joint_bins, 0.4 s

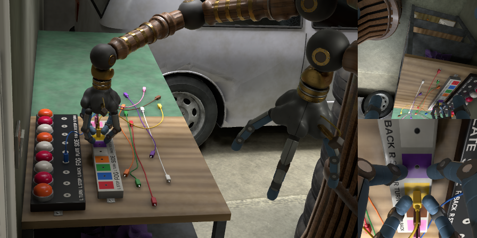R joints 48 74 -100 86 72 -81 86, 736 -310 49, 1 -5 -100, 71 -71 4, 45, tips 0 -33 178, 33 0 178, -7 32 175, -33 8 175. L joints 99 97 -84 143 -75 78 102, 395 367 322, 5 -20 -98, 53 83 -15, 195, tips 0 110 179, 110 0 179, 0 -110 179, -110 0 179. Torso joints 452. Base. Camera 891 1336 885, -23 -88 -42, -97 21 10

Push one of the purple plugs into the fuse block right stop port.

128 129 129 129 129 127 129 44 128 123 130 135 128 131 129 132 131 125 127 131 128 128 128 128 128 128 128 255 128 128 128 128 128 128 128 128 128 128 128 128 128 128 128 128
